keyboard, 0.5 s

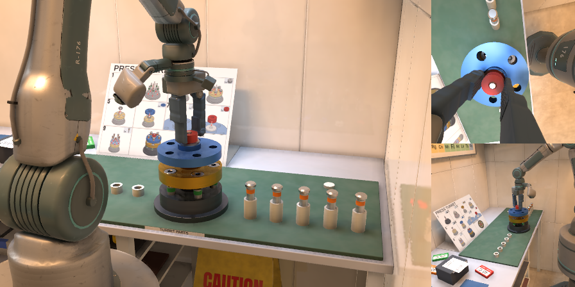R -78 365 1070, 1 100 -1, -69 0 -73, 38. Base. Camera 556, 0 34 94, 100 1 0

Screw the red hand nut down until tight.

> a4 w18 e58 x9
